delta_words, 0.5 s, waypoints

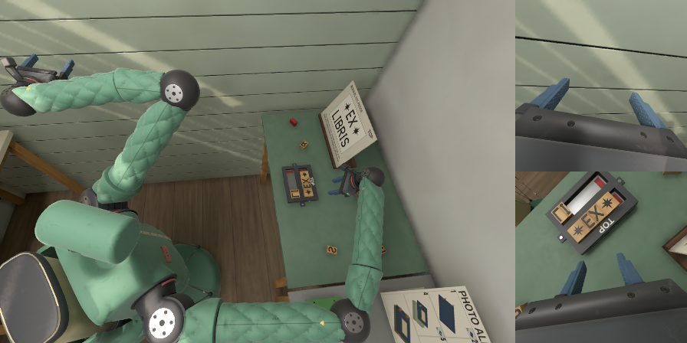R 385 998 447, -43 88 20, 41 -1 91, 56. L -703 602 740, 3 7 100, 99 10 -4, 110. Base. Camera 1947, 3 89 46, 100 -4 0

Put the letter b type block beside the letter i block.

R right 97 near 3 tipnear 1 ccw 35 tipright 5 L right 0 tipaway 0 B500500500
